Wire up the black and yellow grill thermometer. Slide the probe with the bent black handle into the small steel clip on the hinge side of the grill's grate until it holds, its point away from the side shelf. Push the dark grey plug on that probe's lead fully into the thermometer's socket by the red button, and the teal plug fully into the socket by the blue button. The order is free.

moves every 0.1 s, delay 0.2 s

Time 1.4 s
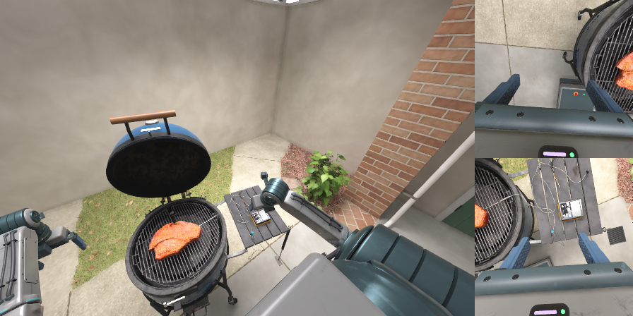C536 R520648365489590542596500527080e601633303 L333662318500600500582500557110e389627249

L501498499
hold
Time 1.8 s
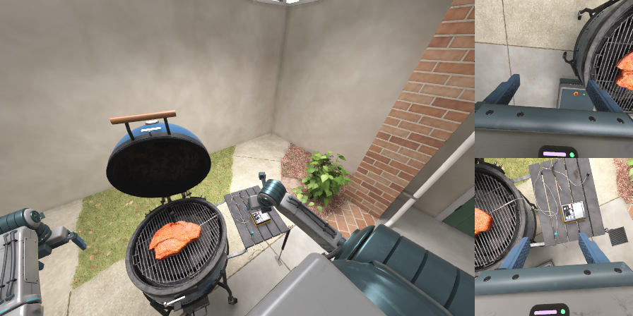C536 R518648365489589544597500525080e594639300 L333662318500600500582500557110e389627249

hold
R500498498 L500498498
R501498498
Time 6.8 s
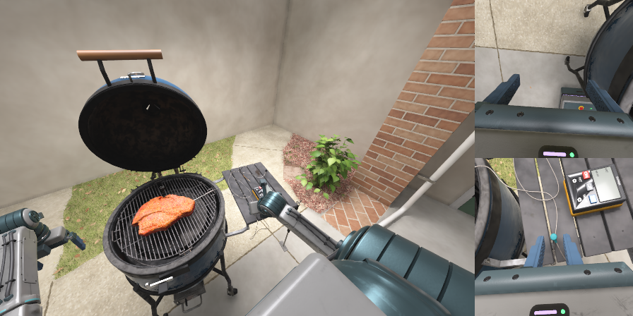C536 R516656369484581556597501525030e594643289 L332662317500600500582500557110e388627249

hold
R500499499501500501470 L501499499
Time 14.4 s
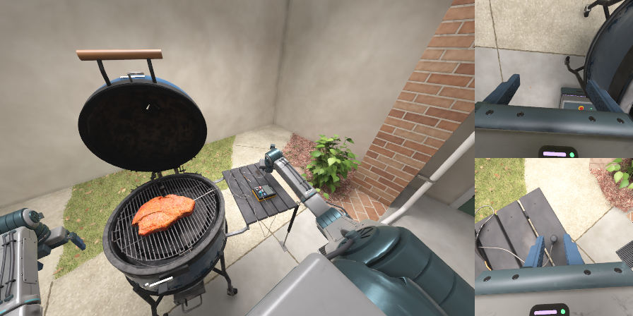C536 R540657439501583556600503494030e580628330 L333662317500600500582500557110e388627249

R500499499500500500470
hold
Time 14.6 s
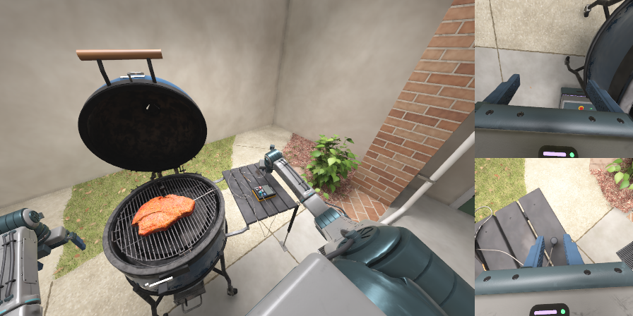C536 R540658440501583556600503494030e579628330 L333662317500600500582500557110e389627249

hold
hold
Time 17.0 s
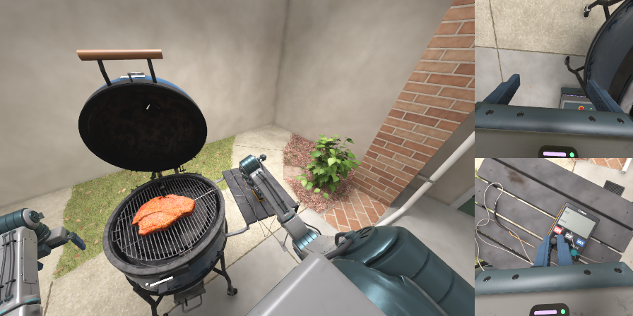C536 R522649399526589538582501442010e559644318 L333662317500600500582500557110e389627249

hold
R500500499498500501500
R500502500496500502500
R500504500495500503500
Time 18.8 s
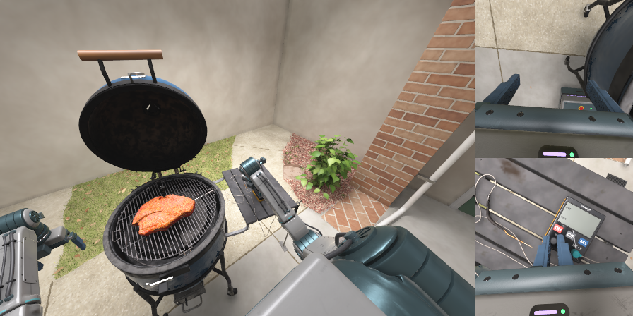C536 R521654400524591534582500442010e560644318 L333662318500600500582500557110e389627249

hold
hold
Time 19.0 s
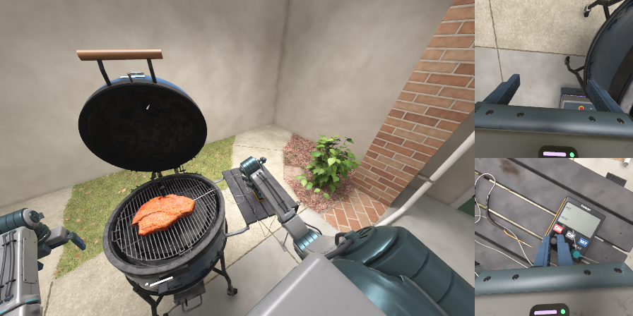C536 R521654399524591533582500442010e560644318 L333662317500600500582500557110e389627249

R500500499500500500513
hold
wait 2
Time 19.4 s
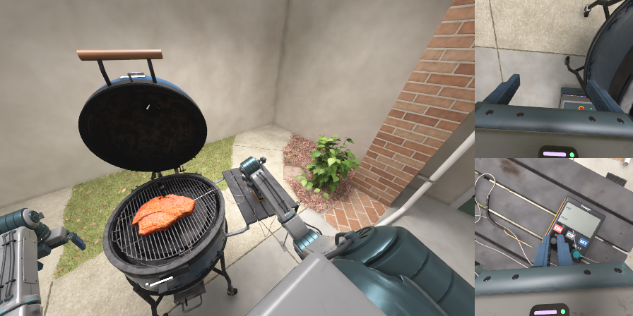C536 R521654399524591533582500442010e560644318 L333662317500600500582500557110e389627249

R501498499
hold
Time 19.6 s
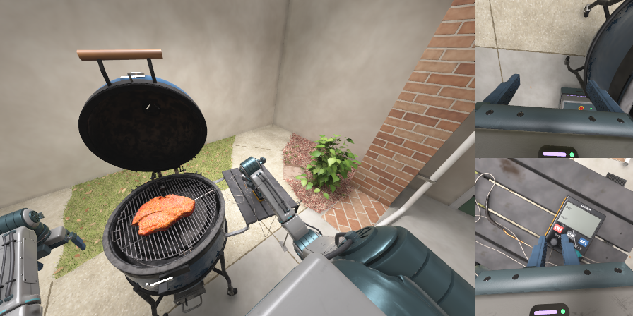C536 R521655399524591533582500442023e560644318 L333662317500600500582500557110e389627249

R501494499
R500484499
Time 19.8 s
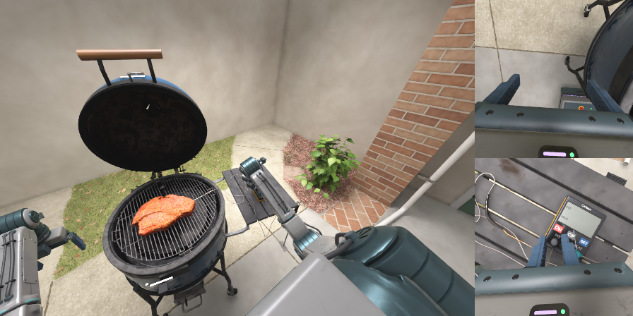C536 R522654399524591533582500442023e560644318 L333662317500600500582500557110e389627249

R498476502500497500512
R495473510499490501500
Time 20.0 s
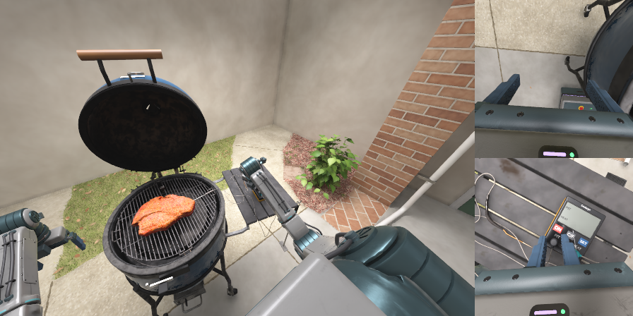C536 R522654399524591533582500442023e560643319 L333662317500600500582500557110e389627249

R491479518498482501500
R487489526498474501500
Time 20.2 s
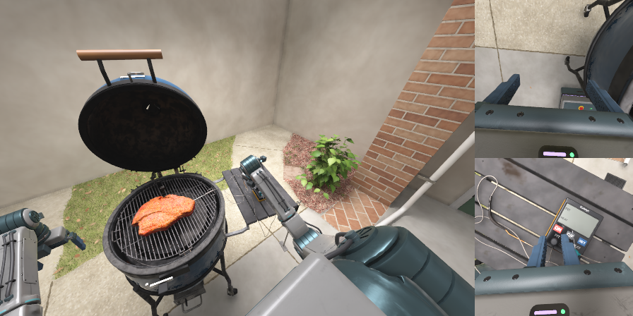C536 R521651399524591533582500443023e560643320 L333662317500600500582500557110e389627249

R484499530497470501500
R482505532497468501500
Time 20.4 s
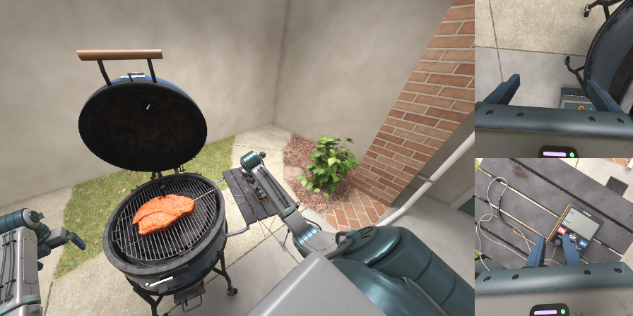C536 R520647403519592535588500452035e560640324 L333662317500600500582500557110e389627249

R482507531498468501500
R483507530498468501500
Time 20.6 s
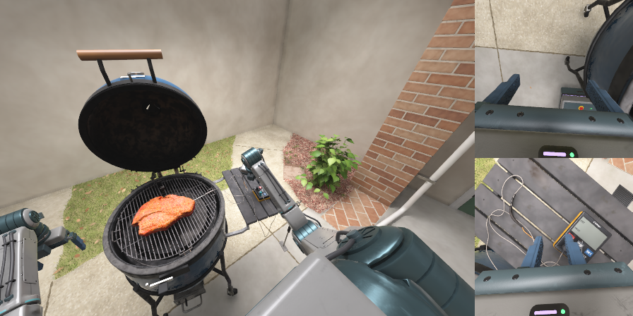C536 R517647408513593536595499468035e559638326 L333662317500600500582500557110e389627249

R485506526498471501500
R488505521498477501500
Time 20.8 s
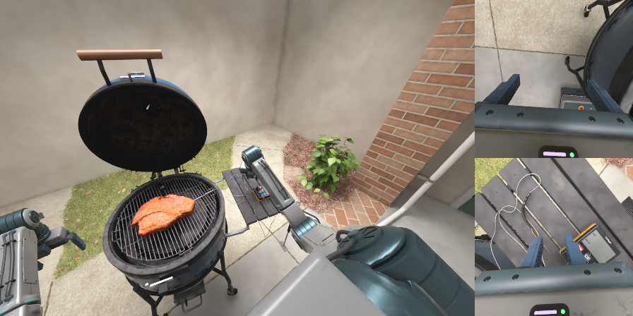C536 R515648412508593536598499481035e559638327 L333662317500600500582500557110e389627249

R491503515499484501500
R495501508500491501500
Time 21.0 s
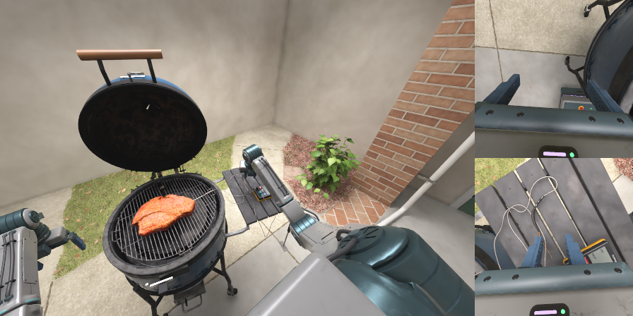C536 R512650417500594535600500502035e558635331 L333662317500600500582500557110e389627249

hold
hold
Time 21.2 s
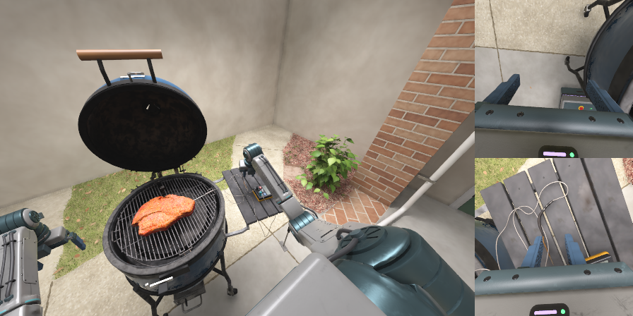C536 R510651420496594534599500511035e557635332 L333662317500600500582500557110e389627249

hold
R497502501496499502483
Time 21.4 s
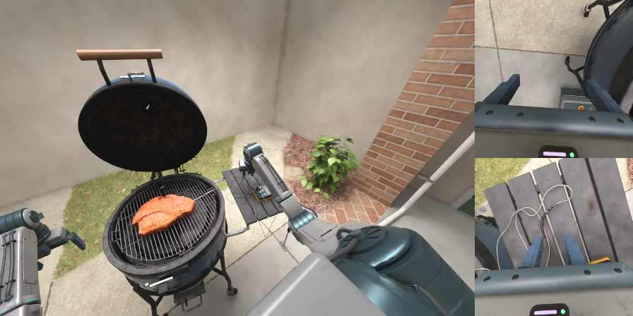C536 R510651421495594534599500513035e557634332 L333662317500600500582500557110e389627249

R495505504491499504500
R491509507484499507500
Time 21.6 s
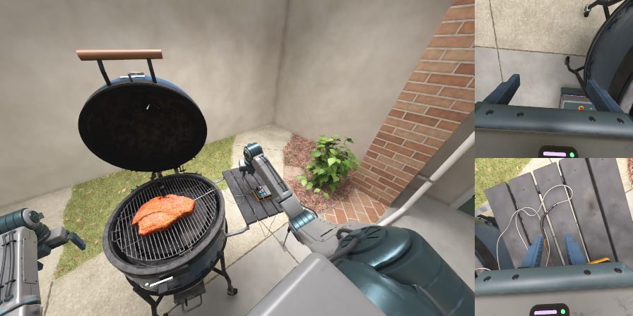C536 R510651421495594533599501513035e557634332 L333662317500600500582500557110e389627249

R488511509479499508500
R487513510477498509500
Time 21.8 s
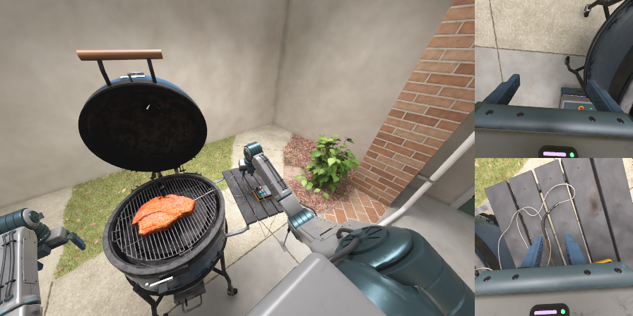C536 R509652422493596529599504513032e557634333 L333662317500600500582500557110e389627249

R487513509479498509500
R490514506484499507500
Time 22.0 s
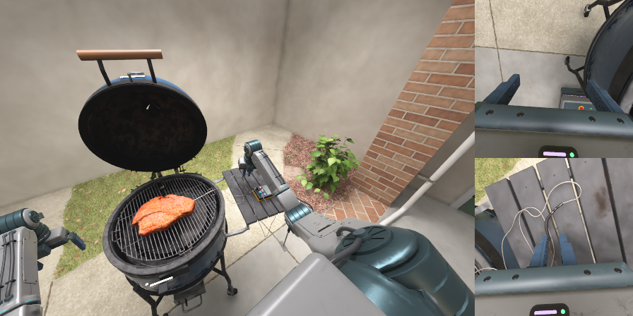C536 R506655424487598514599511513018e552629339 L333662317500600500582500557110e389627249

R492515504489499505500
R494516501494500503500
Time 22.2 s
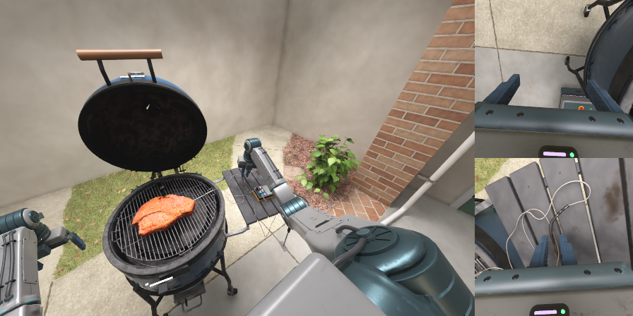C536 R505657425482598503598517512018e548625342 L333662317500600500582500557110e389627249

R495515500497500502481
R497510499
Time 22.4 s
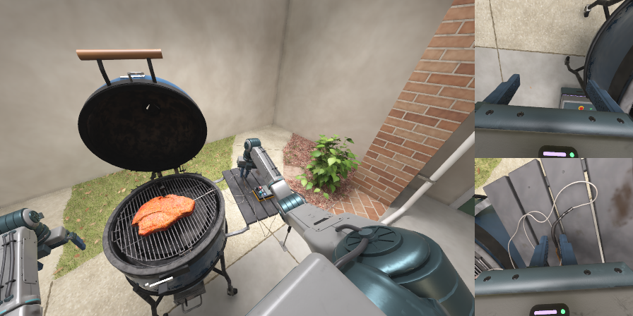C536 R503660426480598498597520512018e546624344 L333662317500600500582500557110e389627249

R498505499
hold
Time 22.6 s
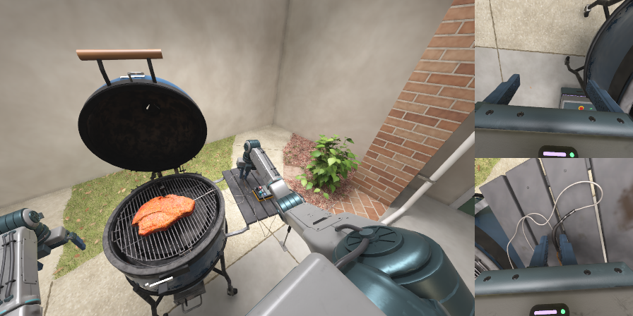C536 R503663426479598497597521511012e546624344 L333662317500600500582500557110e389627249

hold
hold
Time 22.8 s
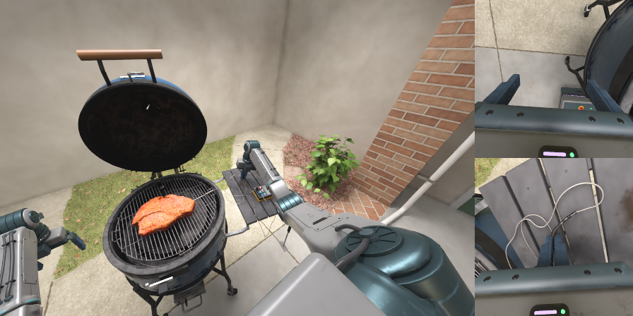C536 R503663426479598497597521511004e546624344 L333662317500600500582500557110e389627249

hold
hold
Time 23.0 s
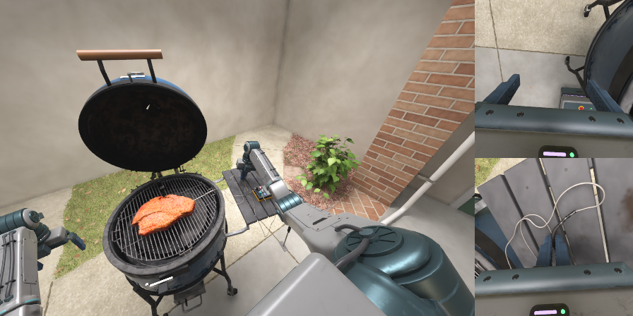C536 R503663426479598497597521511005e545624344 L333662317500600500582500557110e389627249

hold
R497495509503500501500
R493491519506501502500
R487485528509503503500
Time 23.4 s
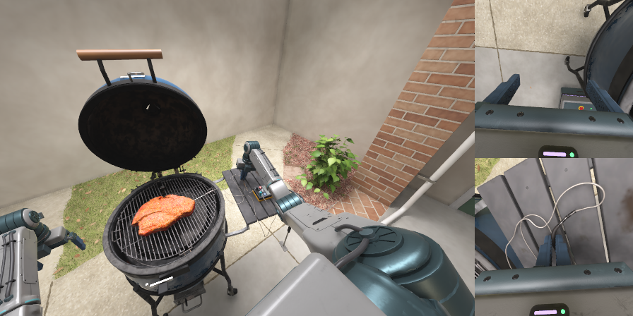C536 R502663426479598497597521511006e545624344 L333662317500600500582500557110e389627249

R482480529509505504500
R473471516507510503500
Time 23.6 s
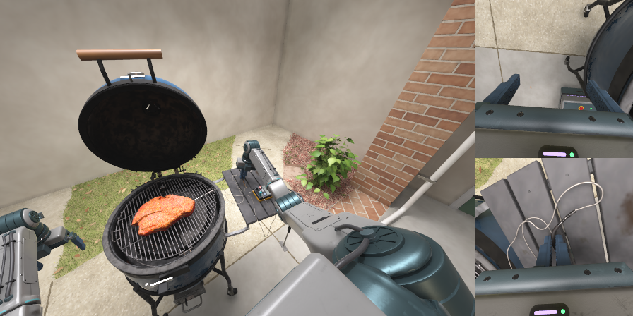C536 R501662429478598500597522511006e543622345 L333662317500600500582500557110e389627249

R465465499503515503500
R455463485500521502500
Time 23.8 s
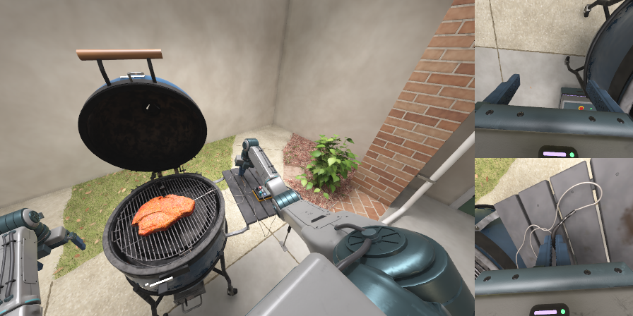C536 R499660433477597504597523510006e542621346 L333662317500600500582500557110e389627249

R447467479497525503500
R441474480496529503500
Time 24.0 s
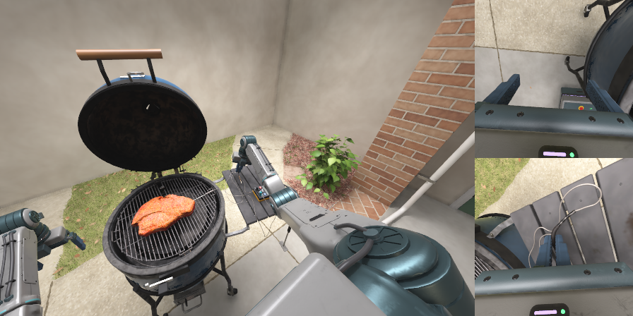C536 R494655434476597509597524504006e539620346 L333662317500600500582500557110e389627248

R437481483496531503500
R434487485496532503500
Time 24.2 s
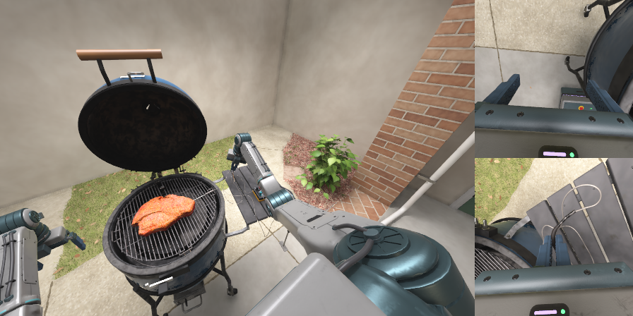C536 R484648431476596511596526487006e531622345 L333662317500600500582500557110e389627249

R433492486496531503500
R433497487496531503500
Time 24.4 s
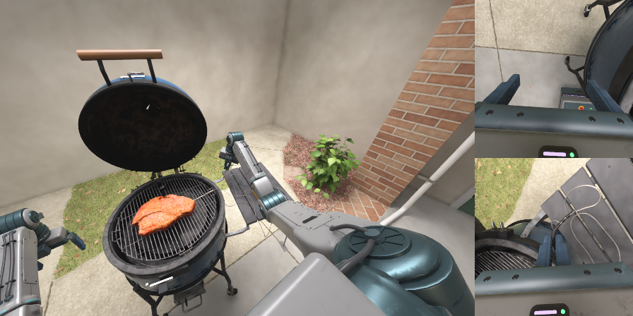C536 R474646428476596513592527470006e523622344 L333662317500600500582500557110e389627249

R433501489497530503500
R434506491497529503500
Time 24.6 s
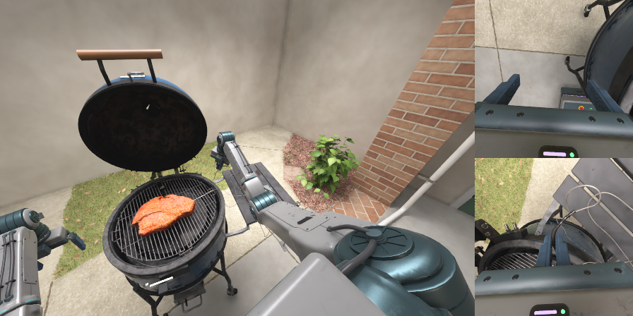C536 R463645426477596515585527454006e514620342 L333662317500600500582500557110e389627249

R434509492497527503500
R435511492497526503500
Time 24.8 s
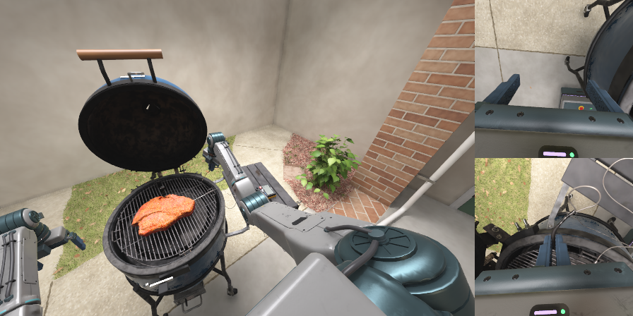C536 R452645425479596517575527440006e506618340 L333662317500600500582500557110e389627249

R437511492497525503500
R446511492498522502500
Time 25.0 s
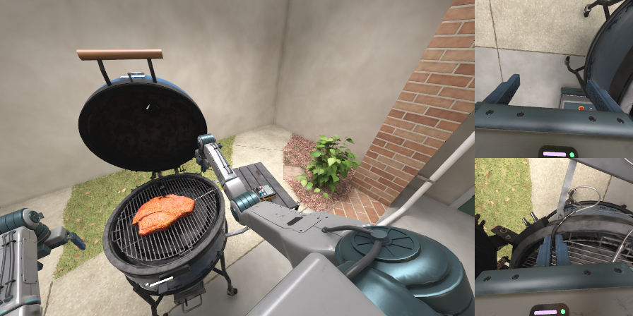C536 R442647424480596518565527429006e498614339 L333662317500600500582500557110e389627249

R456511492499517502500
R468512492499511501500
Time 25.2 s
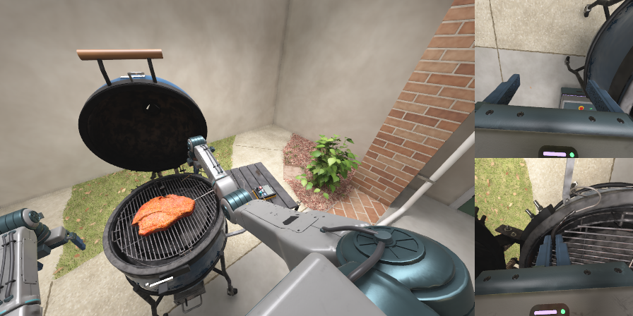C536 R434649423481596519556526422006e495612338 L333662317500600500582500557110e389627249

R477512493500507501500
R484513493
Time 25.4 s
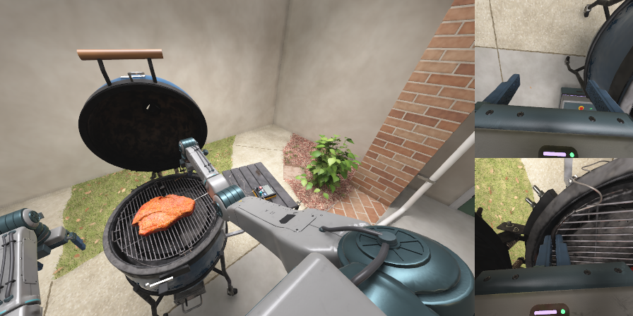C536 R424651421483596520546526415006e487606338 L333662317500600500582500557110e389627249

R488512492
R493509493
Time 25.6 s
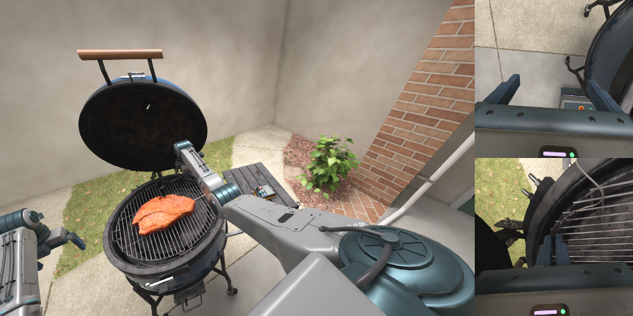C536 R420654420483596520542526413006e485604337 L333662317500600500582500557110e389627249

hold
hold
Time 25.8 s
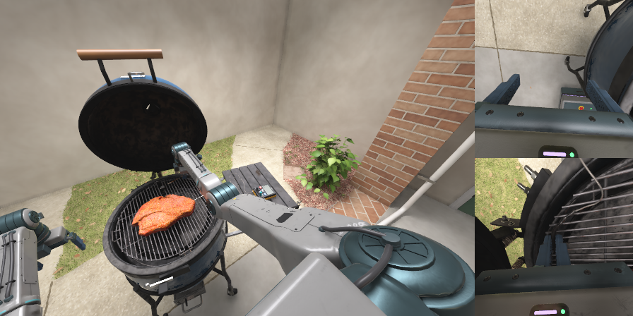C536 R419656419483596521542526413006e484603337 L333662317500600500582500557110e389627249

hold
hold
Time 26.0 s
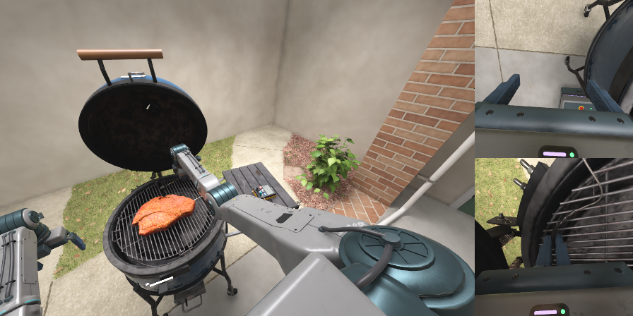C536 R418657419483596521542526413006e484604336 L333662317500600500582500557110e389627249

hold
hold
R502498499
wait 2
R502498499
hold
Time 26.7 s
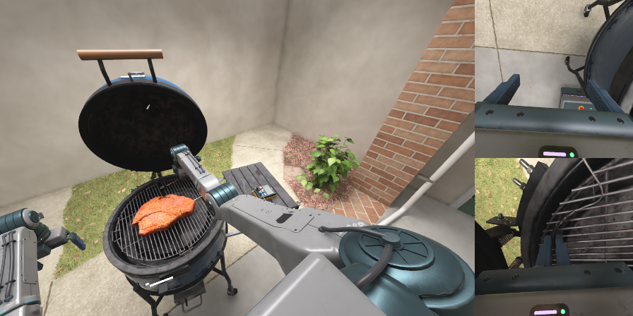C536 R418657419483596521542526413006e484604336 L333662317500600500582500557110e389627249

hold
R497498496499501501500
R493498492499502501500
R487498487
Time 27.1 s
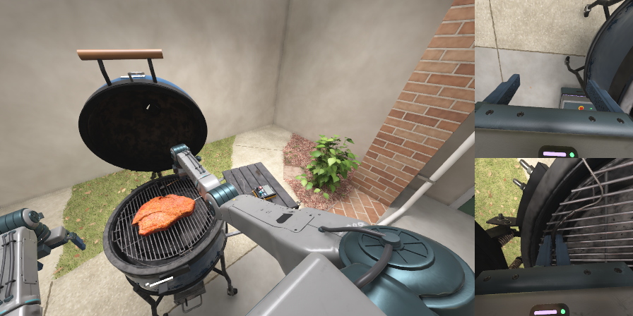C536 R418657419483596520541526413006e484604336 L333662317500600500582500557110e389627249

R484498484
R482499483
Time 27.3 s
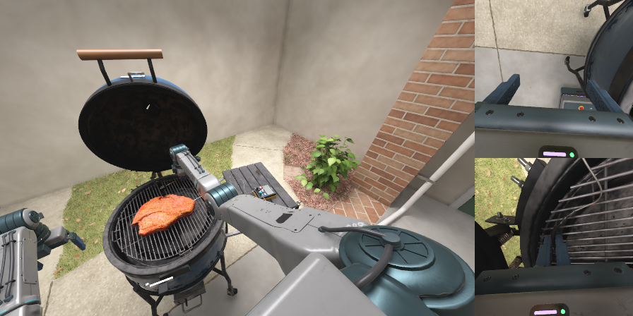C536 R416657418483596520540525412006e484603336 L333662317500600500582500557110e389627249

R483499483
R483499484
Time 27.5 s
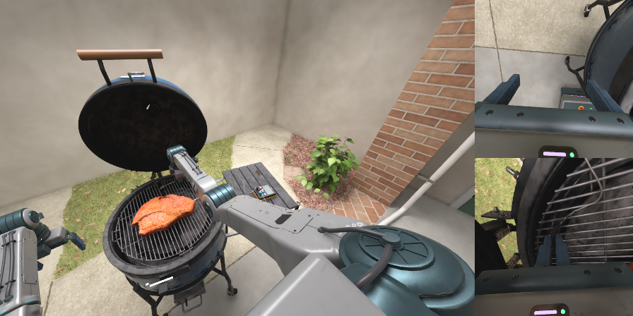C536 R414657415483596520540525412006e482603335 L333662317500600500582500557110e389627249

R484498485
R489498489
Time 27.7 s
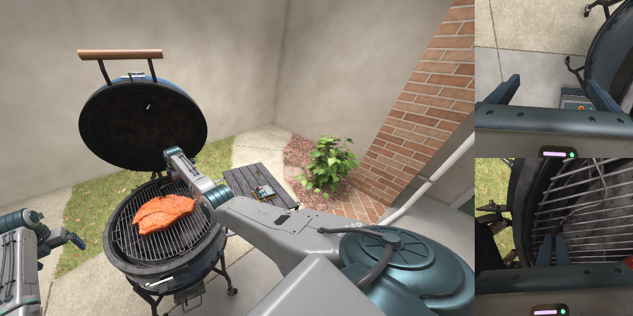C536 R410657412483596520540525412006e480603333 L333662317500600500582500557110e389627249

hold
hold
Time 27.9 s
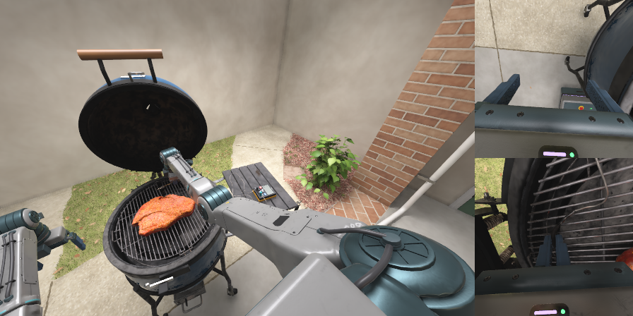C536 R408657410483596520540525412006e479603332 L333662317500600500582500557110e389627249

hold
hold
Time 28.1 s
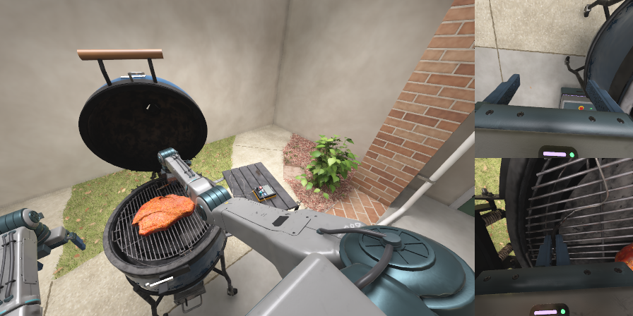C536 R407657410483596520540525412006e478602332 L333662317500600500582500557110e389627249

hold
R507498503
R512498507
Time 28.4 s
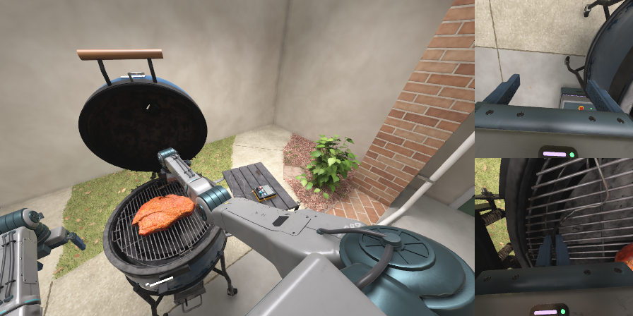C536 R407657410483596520540525412006e478602331 L333662317500600500582500557110e389627249

R519498513
R523498516
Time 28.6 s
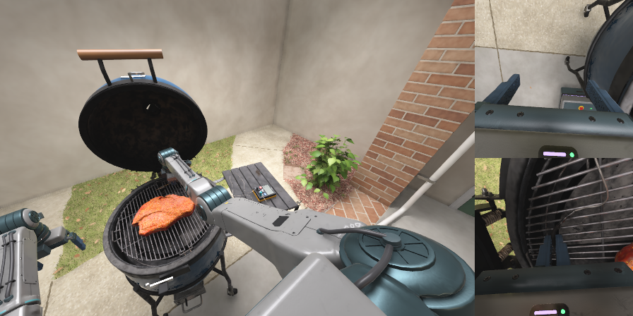C536 R408657411483596520540525412006e479603332 L333662317500600500582500557110e389627249

R524498517
R522499516
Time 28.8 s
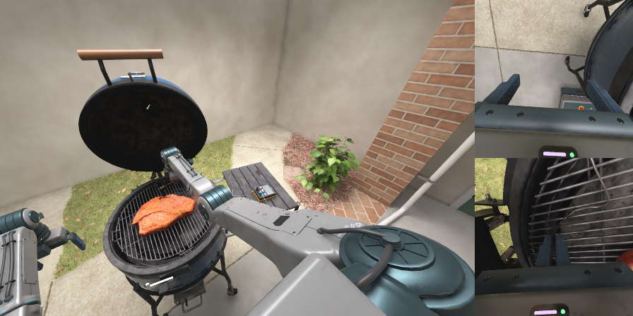C536 R411657413483596520540525412006e480603333 L333662317500600500582500557110e389627249

R516500511
R512500508
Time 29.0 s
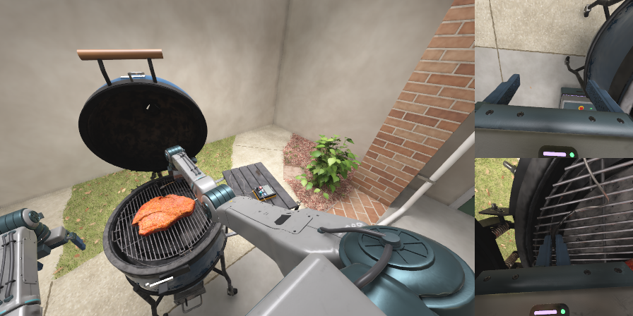C536 R414657415483596520540525412006e481604334 L333662317500600500582500557110e389627249

R505500502
R501499499
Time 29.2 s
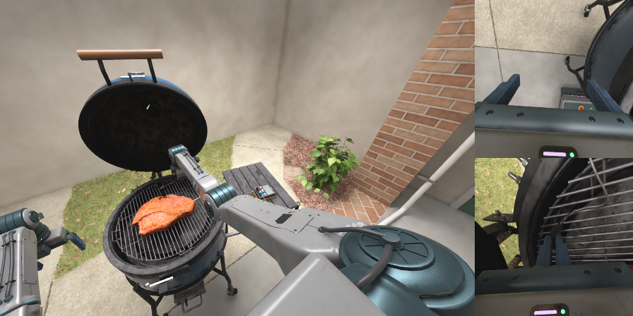C536 R417657418483596520540525412006e483604336 L333662317500600500582500557110e389627249

R497499495
R494498493
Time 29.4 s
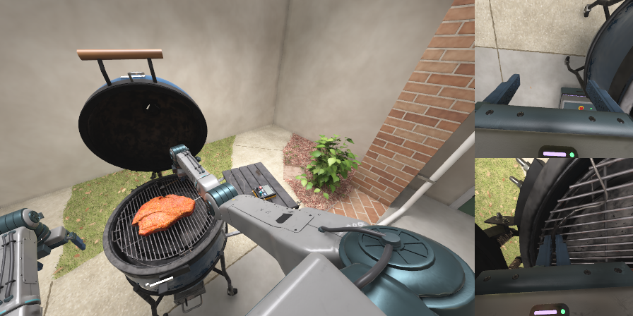C536 R417657418483596520540525412006e484603336 L333662317500600500582500557110e389627249

R493498491
R492498491
